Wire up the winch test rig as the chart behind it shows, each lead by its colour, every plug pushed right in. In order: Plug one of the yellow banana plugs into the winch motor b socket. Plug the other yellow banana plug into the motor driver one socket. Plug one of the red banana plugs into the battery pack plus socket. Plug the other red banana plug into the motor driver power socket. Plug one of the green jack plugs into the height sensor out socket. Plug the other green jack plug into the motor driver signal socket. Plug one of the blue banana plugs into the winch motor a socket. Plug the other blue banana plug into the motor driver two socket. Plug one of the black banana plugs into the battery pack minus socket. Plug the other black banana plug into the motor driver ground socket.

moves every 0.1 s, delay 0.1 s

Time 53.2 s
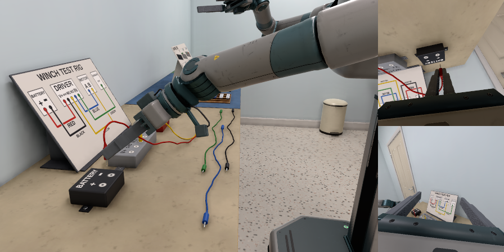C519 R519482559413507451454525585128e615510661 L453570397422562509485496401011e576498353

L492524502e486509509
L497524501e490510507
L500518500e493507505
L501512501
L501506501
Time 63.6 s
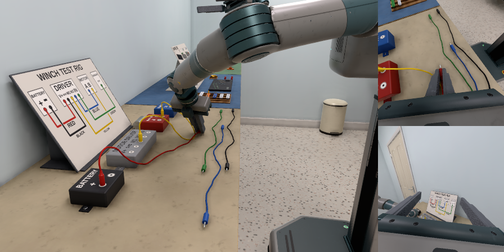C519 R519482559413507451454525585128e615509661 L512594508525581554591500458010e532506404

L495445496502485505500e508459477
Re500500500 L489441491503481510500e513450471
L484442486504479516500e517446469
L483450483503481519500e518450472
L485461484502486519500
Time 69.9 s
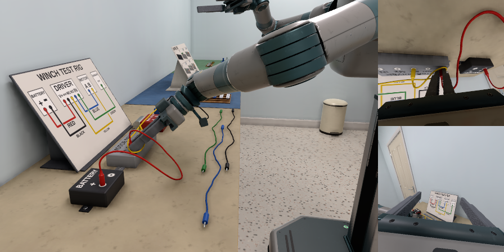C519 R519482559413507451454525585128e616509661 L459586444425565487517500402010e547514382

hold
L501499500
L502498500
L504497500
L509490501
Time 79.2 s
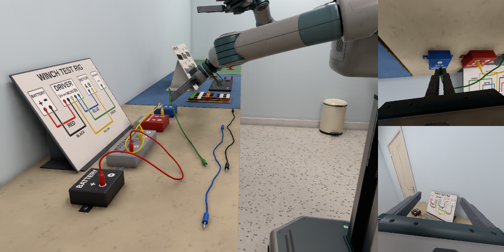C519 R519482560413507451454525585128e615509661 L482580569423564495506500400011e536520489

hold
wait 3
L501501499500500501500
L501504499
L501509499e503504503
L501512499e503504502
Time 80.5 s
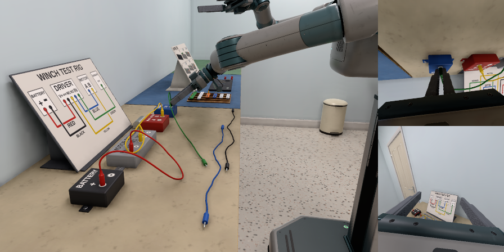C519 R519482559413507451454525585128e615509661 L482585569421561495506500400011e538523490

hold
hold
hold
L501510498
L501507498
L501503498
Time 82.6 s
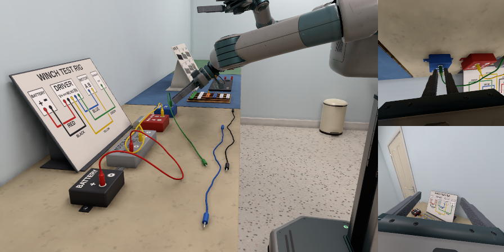C519 R519482559413507451454525585128e615509661 L485581569422563495506500400021e537522489

L531449495497500499500e493471502
L529453486492500498500
L522466471484502496500
L516481455475503492500e492476493
L511495437466505487500e489464488
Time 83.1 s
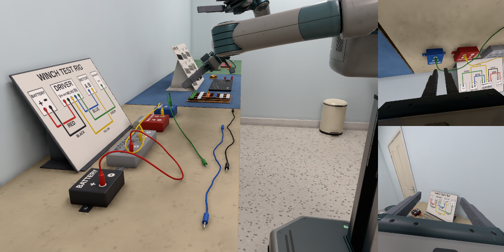C519 R519482560413507451454525585128e615509661 L496564563425565488503486401021e533510487

L510505422459507481500e488449486
L510509410456509475500e488435484
L511511402456510469500e491431482
L512511398459511464500e490447470
L513511398463512459500e489468460
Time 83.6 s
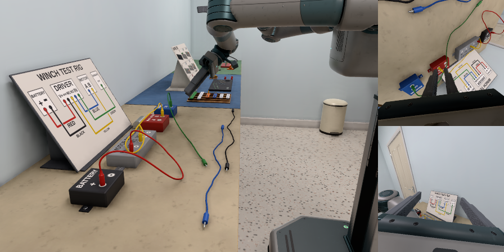C519 R519482560413507451454525585128e615509661 L499567533440570461482441422021e529492482

L513512399469513456500e487486446
L514512401475515453500e487497437
L514513402481516452500e489500429
L515513404487517451500
L514513407493517452500
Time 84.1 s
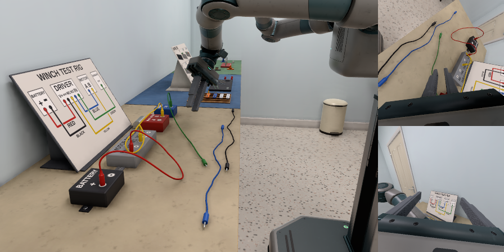C519 R519482559413507451454525585128e615509661 L504573491478577440426447458021e523483454

L514513412498517455500
L513515420502516461500
L512518431504513469500e508510436
L510521444504510477500
L508523456503507485500
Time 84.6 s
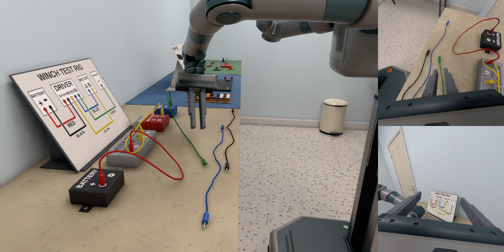C519 R519482559413507451454525585128e616509661 L508578462506581442404489475021e524486429

L506523468502504492500
L505521477
L504516485
hold
L502505496
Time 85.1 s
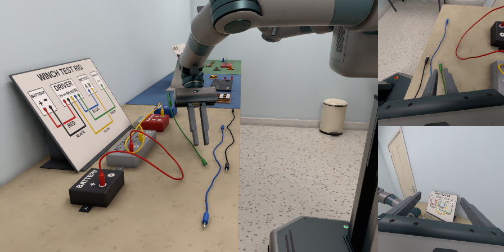C519 R519482559413507451454525585128e616509661 L510587451511582444402500479021e526491418

hold
hold
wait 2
L501501497
L502504495500501499500
L503511490
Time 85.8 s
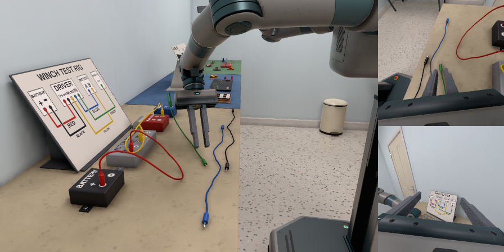C519 R519482559413507451454525585128e616509661 L511588450511582444402499479021e526492417

L504517486
L504520484501501500500
L504520485
L504515489
L503509492
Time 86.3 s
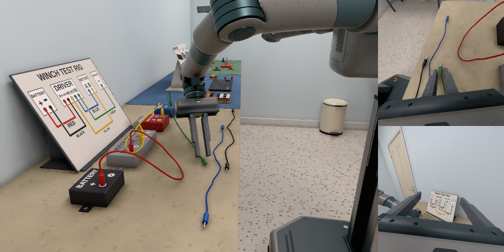C519 R519482559413507451454525585128e616509661 L512595445511582444402500481021e528496413

hold
L501501498500500500479
hold
hold
hold
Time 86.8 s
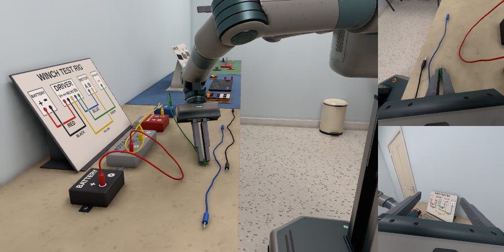C519 R519482559413507451454525585128e616509661 L512597444511582444402501481010e528497413

hold
L501498500
L501494499
L500484499500502500500e499487501
L500472499500504501500e500479498
L497457500499509502500
L495446502499514504500
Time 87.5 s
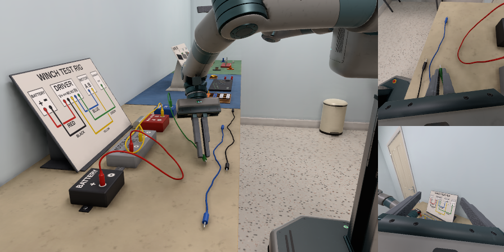C519 R519482559413507451454525585128e615509661 L512591444509582444401500484010e528494412

L489438505499520511500
L482435509500524520500
L475439515504524531500
L469446521511522540500
L465459527521517545500
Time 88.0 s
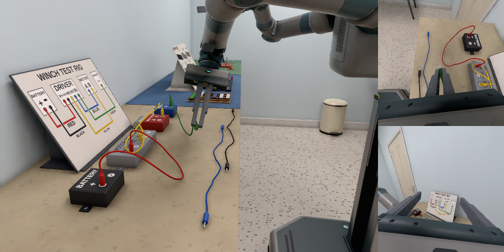C519 R519482559413507451454525585128e616509661 L504566448467580449406470514010e531476405

L464471531530513546500e518508460
L465481534539509543500e521524453
L466488536547507538500e526537448
L469491537552506530500e531544446
Re499500499 L471492536555505522500e535546446
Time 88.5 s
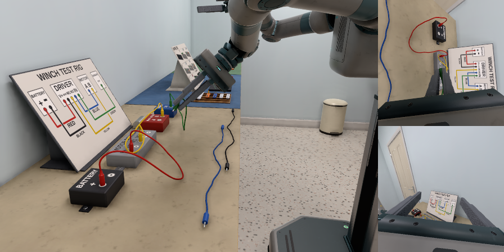C519 R519482559413507451454525585128e616509661 L489558462421561494439421492010e540484388

L473493534557502512500e534542455
L473494533558499504500e530539463
L473496531558495496500e522535476
L472498529556492491500e513533489
L471500528550490486500
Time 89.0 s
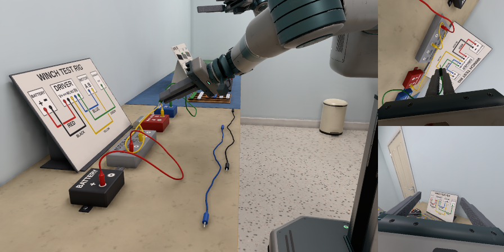C519 R519482559413507451454525585128e616509661 L479556474416546530446442439010e549496376

L470502526543489483500
L472510523532490480500
L476520518521492479500
L484532513511494479500
L492541508504497481500e484499520
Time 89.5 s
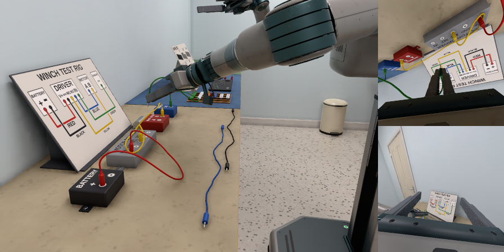C519 R519482559413507451454525585128e616509661 L467561484424550542449493414010e547504379

L497546504500498486500e487503517
L500545501499499491500
L501537500
L502527500
L502516499500500499500
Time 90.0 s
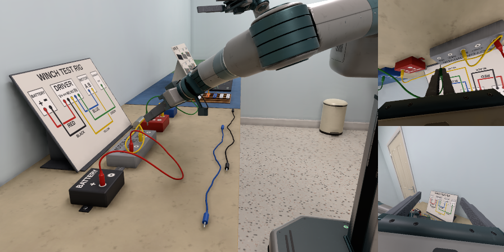C519 R519482559413507451454525585128e616509661 L466578485430559540450500413010e543508384

hold
hold
L501500500
hold
hold
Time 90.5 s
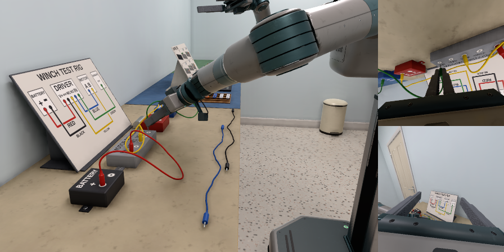C519 R519482559413507451454525585128e616509661 L467580485431560540450500413010e544509384

hold
hold
hold
hold
L501499501
hold
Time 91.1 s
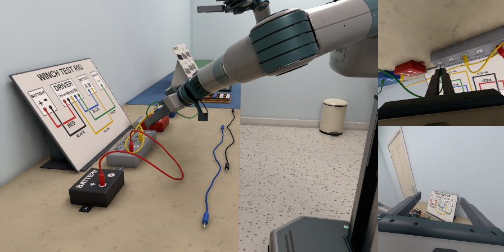C519 R519482559413507451454525585128e616509661 L467580485431560540450500413010e544509384

hold
hold
L501499500500500501500
L502499500501500501500
L502501500501500502500
L502504500
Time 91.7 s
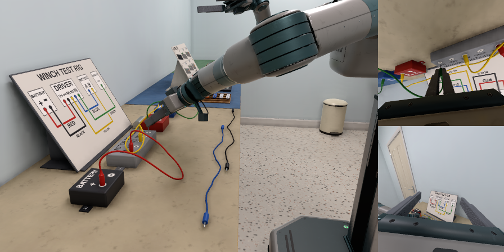C519 R519482559413507451454525585128e616509661 L467580485430559541450500413010e544510384

L502509500
L501513500
L501515500
L501517500
L501518500
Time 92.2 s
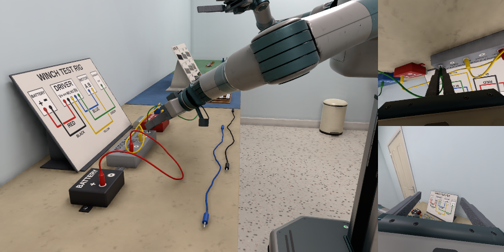C519 R519482559413507451454525585128e616509661 L467584485429557541450500413010e545514385

L501517500
L501517500
hold
hold
hold
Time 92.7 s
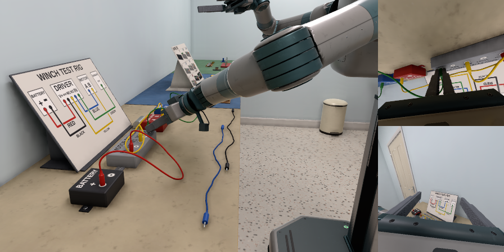C519 R519482559413507451454525585128e616509661 L467586485428556542450500413010e545516385

L502510500
L502507500e495494504
L502503500
L502499500
L502498501
hold
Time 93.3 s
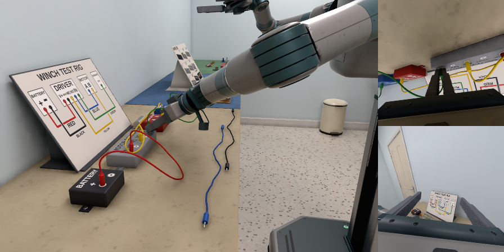C519 R519482559413507451454525585128e615509661 L467585485429558541450500413010e544514385

L502497501
hold
hold
hold
L502498500500501500511
hold
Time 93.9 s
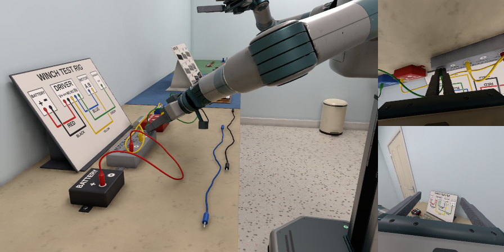C519 R519482559413507451454525585128e616509661 L467585486430558541450500413020e544514385

hold
hold
L500499500
L502497499
L505494497
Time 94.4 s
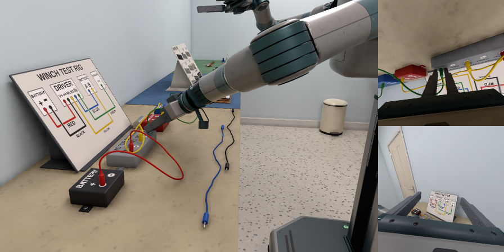C519 R519482559413507451454525585128e616509661 L467585485430558541449500414021e544513385

L513486493
L520476489
L527462485501499500500
L531453484502499499500e516473474
L533453489507498495500
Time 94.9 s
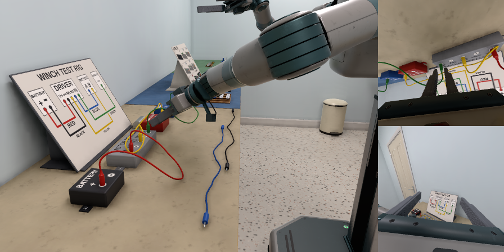C519 R519482559413507451454525585128e616509661 L473577482430558541450500413021e547510380

L534460496513496489500
L536476507522492479500
L538490517530488470500
L542503525535484461500e505503496
L546509530536480453500e500504501
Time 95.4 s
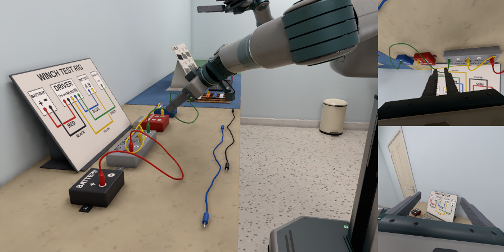C519 R519482559413507451454525585128e616509661 L489566484442563551467540414021e554504371

L548510532534477448500e496504505
L550511533530475445500e492505509
L551512532524473443500e489506512
L552512532519472442500e486507516
L552513531512470442500e482508521
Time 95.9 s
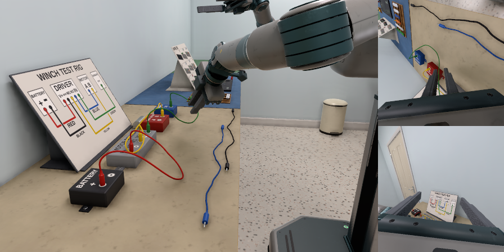C519 R519482559413507451454525585128e616509661 L508571496473572564540568439021e551506374

L551512530507469443500e480510526
L550513529501469446500e478510529
L547515528497470450500e477510533
L540519527495474459500
L533522527494479469500
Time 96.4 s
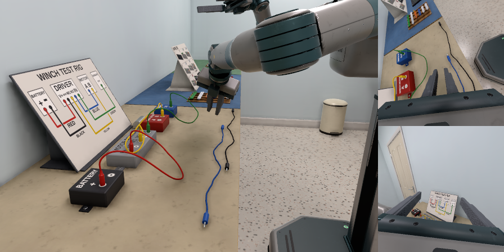C519 R519482559413507451454525585128e616509661 L527577508502579561594519472021e543510385

L523524524495486480500
L515524521497492488500
L509521517
L505516512
L503510507
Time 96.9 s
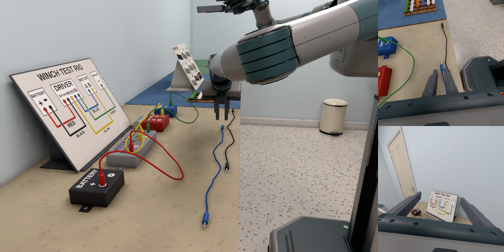C519 R519482559413507451454525585128e616509661 L533586516510581558599500483021e539515394

hold
L501501501
hold
hold
L501501501
L502504502499500501500
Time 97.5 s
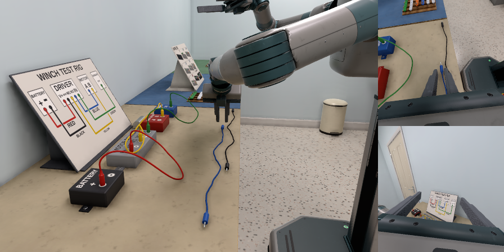C519 R519482559413507451454525585128e616509661 L533588517510581558599500483021e539517396

L503511506
L504517510
L505520513e495512516
L504520513500499500500
L503515510
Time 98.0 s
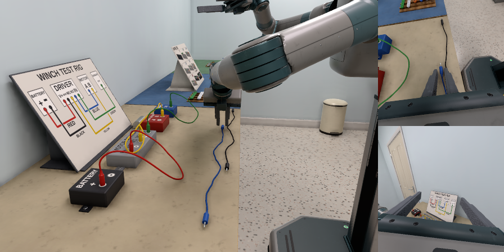C519 R519482559413507451454525585128e616509661 L534593520510582557599500483021e538520399

L502509506
L501504503
L501501501500500500479
hold
hold
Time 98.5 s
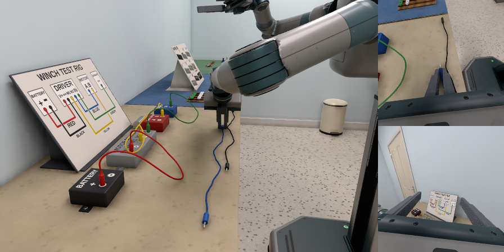C519 R519482559413507451454525585128e616509661 L534597523509582557599500484011e537523402

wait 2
L501497500
L501494500
L501483499
L501472499500500501500
L499457500501501503500
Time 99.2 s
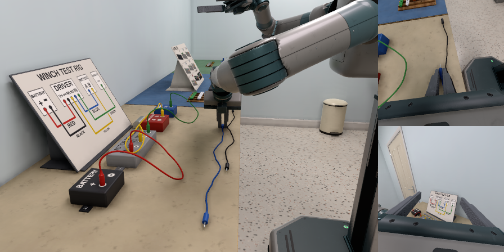C519 R519482559413507451454525585128e616509661 L534594523509582557599500484011e537521401

L496445500501502505500e494469495
L488437501503505512500e494464494
L480434501503508520500e495462493
L470438502503512531500e496465494
L462445502501515540500e497471496
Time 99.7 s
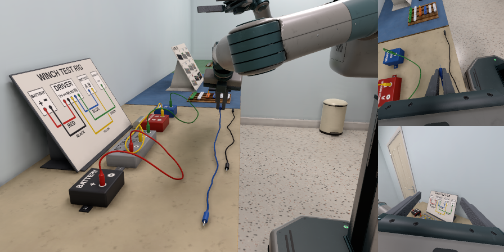C519 R519482559413507451454525585128e616509661 L530572523500581559596516479011e535508399

L455460501496517547500e495477503
L451472500490518551500e493484509
L449483499483518553500e489486521
L448489499476517552500e485485530
L449494498468516549500e481480542
